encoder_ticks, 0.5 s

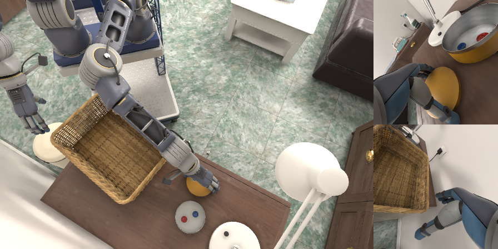R joints 10 3 -10 139 76 12 -91, 574 -214 208, 0 0 -100, 100 0 0, 81, tips 13 -10 103, 18 89 104, 3 90 105, -11 90 102. L joints -27 79 -57 72 57 25 18, 883 211 5, 5 0 -100, -70 -71 -4, 81, tips 13 22 96, 18 -95 101, 3 -99 100, -11 -93 101. Torso joints 526. Camera 966 108 828, -36 14 -92, 29 96 3
2157,2081,1940,3627,2913,2186,1013,81,13,-10,103,18,89,104,3,90,105,-11,90,102,1739,2942,1397,2869,2693,2331,2251,81,13,22,96,18,-95,101,3,-99,100,-11,-93,101,526

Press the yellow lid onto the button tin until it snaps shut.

2157,2080,1939,3626,2909,2186,1017,81,13,-10,103,18,89,104,3,90,105,-11,90,102,1744,2941,1404,2865,2694,2341,2249,81,13,17,99,18,-91,103,3,-96,101,-11,-90,102,525
